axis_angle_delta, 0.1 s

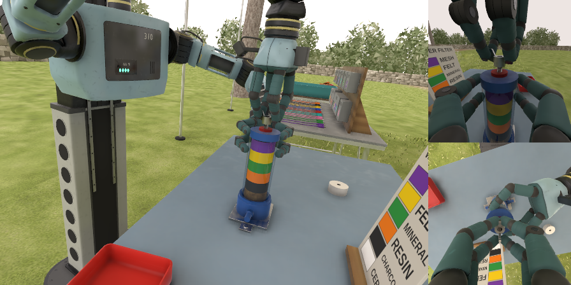R 542 -50 224, 0 0 -100, 4 100 0, 0, tips 19 -7 130, 19 7 130, -19 7 130, -19 -7 130. L 539 -45 164, 37 -93 0, -93 -37 0, 51, tips 19 33 130, 19 -34 131, -19 -34 131, -19 33 131. Base. Camera 707 -521 320, -48 81 -32, 84 54 9

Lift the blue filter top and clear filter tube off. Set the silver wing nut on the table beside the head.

right position: 0.0 -0.1 1.3; thumb: 0.0 1.4 -0.8; index: 0.0 -2.3 -1.3; middle: 0.0 -2.2 -1.3; ring: 0.0 2.2 -1.3
left position: 0.0 0.0 0.0; gripper: 3.7; thumb: 0.0 -1.4 -0.3; index: 0.0 2.6 -0.7; middle: 0.0 2.5 -0.7; ring: 0.0 -2.5 -0.7
base: 0.0 0.0 0.0
